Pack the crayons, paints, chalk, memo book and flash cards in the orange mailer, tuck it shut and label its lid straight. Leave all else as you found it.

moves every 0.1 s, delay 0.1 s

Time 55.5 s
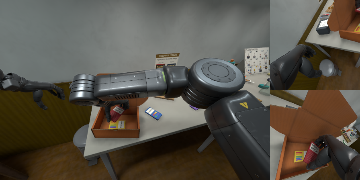C534 R477582326502600502549498587081t515494625i521590625m504591625r488585622l473587610e543527298 L397576335500600500460500408064t515493624i521414626m504414625r487413622l474418611e366555245

hold
hold
hold
R500520498
R500541497e498531510
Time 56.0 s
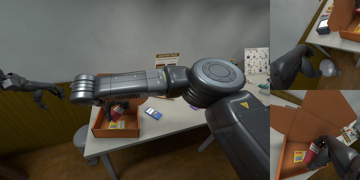C534 R477583326501600502549498587081t515494625i521590625m504591625r488585622l473587610e543527298 L398576335500600500460500408064t515493624i521414626m504414625r487413622l474418611e366555245

R500551498e497541512
R501542500e499539510
R501531500t501508502e498531506
R501522498e499523504
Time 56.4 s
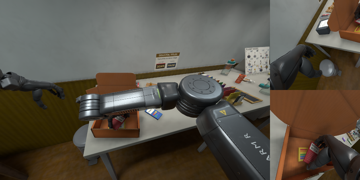C534 R476600325501600502548498587081t515494625i521590625m504591625r488585622l473587610e542539301 L398575335500600500460500408064t515493624i521414626m504414625r487413622l474418611e366555244

R501511499
R501504499
hold
hold
Rt500506501i500496501
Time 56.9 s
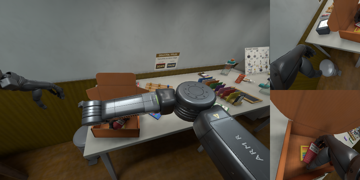C534 R476604325502600502548497587081t515494625i521590625m504591625r488585621l473587610e542545302 L398575335500600500460500408064t515493624i521414626m504414625r487413622l474418611e366555245

Rt500502500i500499500m500499500
Rt500499500i500501500m500501500r500501500
Rt500499500m500502500r500502500l500502500
Rt500499500i500502500m500503500r500503500l500503499
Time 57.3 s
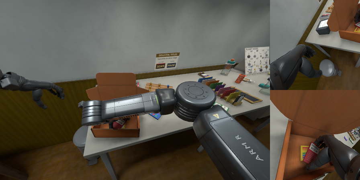C534 R476604325502600502549497587083t515493624i521591625m504591625r488584621l473587610e542545302 L398575335500600500460500408064t515493624i521414626m504414625r487413622l474418611e366555245

Rt500498500i500503500m500503500r500504500l500503499
R501499499t500497499i500507500m500507500r500508500l500506498
Rt500497499i500510500m500508500r500511500l500507497
Rt500497499m500507500r500515500l499511495
